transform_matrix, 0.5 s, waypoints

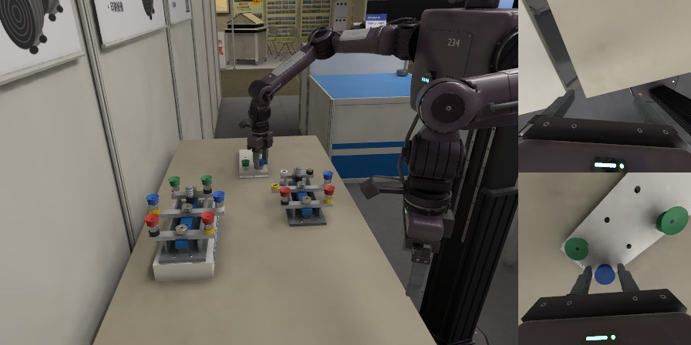R 508 -431 40, -1 0 -100, -74 -67 0, 47. L 436 382 191, 0 0 -100, -52 -86 0, 110. Base. Camera 798 792 609, -20 -88 -44, -97 23 -2
right matrix: 0.668 -0.745 -0.005 0.508 -0.745 -0.668 0.004 -0.431 -0.006 0.001 -1.000 0.040; gripper: 0.047
left matrix: 0.855 -0.518 0.000 0.436 -0.518 -0.855 0.000 0.382 0.000 0.000 -1.000 0.191; gripper: 0.110
base: 0.000 0.000 0.000

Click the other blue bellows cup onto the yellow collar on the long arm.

right matrix: 0.665 -0.747 -0.004 0.508 -0.747 -0.665 0.005 -0.432 -0.006 -0.001 -1.000 0.040; gripper: 0.000
